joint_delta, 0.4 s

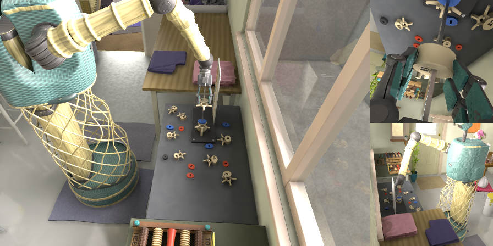R joints 114 3 19 87 118 68 -22, 767 -229 277, -16 -63 -76, 97 -24 0, 51. Torso joints 814. Base. Camera 462 -1223 1171, 13 68 -72, 98 -19 0

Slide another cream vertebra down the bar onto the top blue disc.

R427487487455482471520495 B500500500
